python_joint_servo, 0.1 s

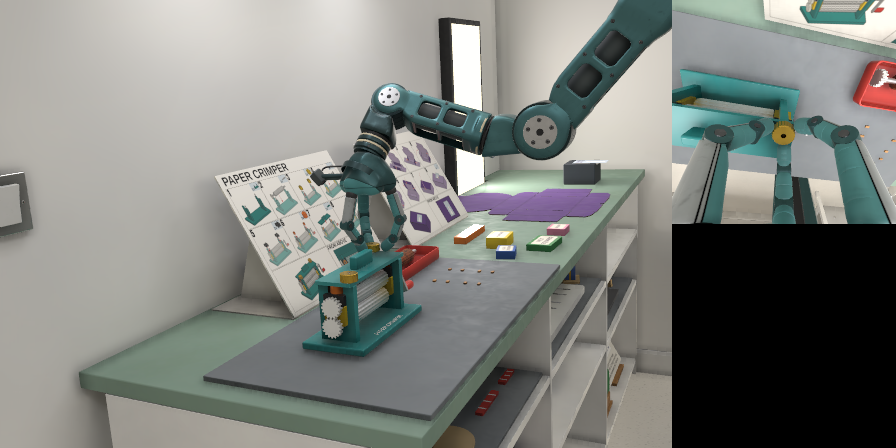R joints 22 33 75 35 -90 120, 569 -135 998, -1 -1 -100, -72 -69 1, 29, tips 0 -23 152, 20 11 152, -20 12 152. Torso joints 812. Base. Camera 560 1089 1277, 6 -98 -19, -100 -4 -7
arm.servo_j([0.390, 0.578, 1.317, 0.614, -1.571, 2.091])
arm.gripper.move(0.029)
arm.move_thumb(0.000, -0.023, 0.152)
arm.move_index(0.020, 0.011, 0.152)
arm.move_middle(-0.020, 0.012, 0.152)
torso.move(0.812)
base.move(0.000, 0.000, 0.000)

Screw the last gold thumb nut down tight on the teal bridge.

arm.servo_j([0.406, 0.700, 1.087, 0.708, -1.801, 1.637])
arm.move_index(0.019, 0.011, 0.152)
